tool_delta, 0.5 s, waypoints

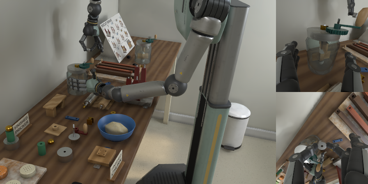R -257 572 1589, -16 99 -1, 83 14 53, 20, tips 0 -20 144, 23 80 145, 0 18 145, -23 79 145. L -262 692 1418, -68 9 72, 73 -1 69, 126, tips 0 76 145, 23 -74 146, 0 -74 147, -23 -74 146. Base. Camera 792, 3 47 88, 100 -6 0

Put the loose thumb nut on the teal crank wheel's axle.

R484487492504492385486t500520491i500500500m500471486r500500500 L500500500t500499500i500501500m500500500r500500500 B500500500
